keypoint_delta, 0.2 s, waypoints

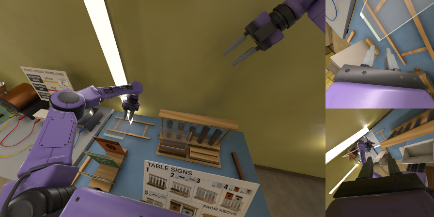R 251 163 409, -59 80 11, 65 55 -53, 40. L -237 574 446, -35 85 -40, 81 49 33, 30. Base. Camera 1475, 0 73 68, 100 0 0

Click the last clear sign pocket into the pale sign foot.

R501499500500500500500500500 L526530498454492513457480527 B500500499
